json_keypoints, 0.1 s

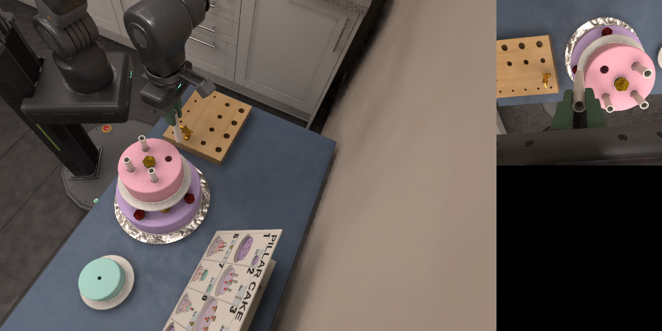R 360 -346 332, 0 1 -100, -50 -87 -1, 14. Base. Camera 427 -753 869, 14 46 -88, 99 -9 11
{"arm": {"points": [359.7, -347.0, 452.2, 368.1, -331.2, 332.3, 351.1, -361.0, 332.1]}, "base": [0.0, 0.0, 0.000]}

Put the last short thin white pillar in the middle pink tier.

{"arm": {"points": [341.6, -381.4, 459.8, 348.1, -369.0, 339.8, 334.1, -393.6, 339.8]}, "base": [0.1, 0.2, 0.000]}
